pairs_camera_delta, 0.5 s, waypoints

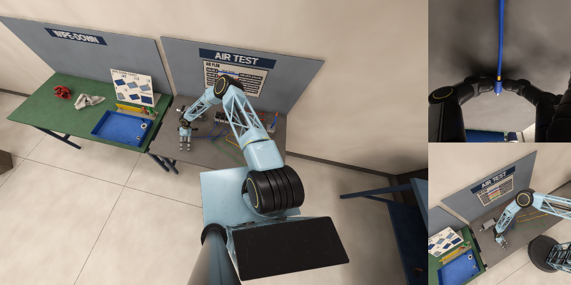R -260 -38 1331, -19 50 84, 8 86 -50, 11, tips 0 -20 158, 30 124 157, 0 14 161, -30 121 160. Camera 1182, 0 -45 -89

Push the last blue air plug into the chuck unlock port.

position x=+0 y=-16 z=-31 rotation rx=+0.1 ry=-0.5 rz=-0.5 grip=-11 thumb thumb_x=+0 thumb_y=+15 thumb_z=-9 index index_x=+0 index_y=-15 index_z=+11 middle middle_x=+0 middle_y=-24 middle_z=-16 ring ring_x=+0 ring_y=-11 ring_z=+9
